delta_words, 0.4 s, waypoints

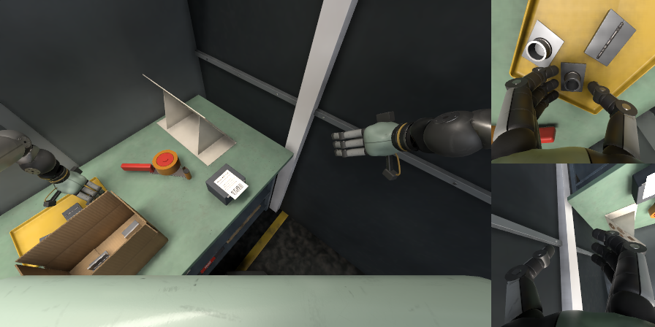R 295 417 369, -24 75 61, -94 -4 -33, 59, tips 0 -40 145, 23 37 146, 0 37 146, -23 38 146. L -616 705 333, 0 100 -1, -97 0 24, 46, tips 0 33 145, 23 -31 147, 0 -31 147, -23 -31 146. Base. Head 0 55. Camera 746, 0 82 57, 100 0 0

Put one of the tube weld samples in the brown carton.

R right 1 up 1 close 1t500500500i500499500m500500500r500500501 L down 6 tipaway 0 open 1t500500500i500501500m500500500r500500500 B500500500
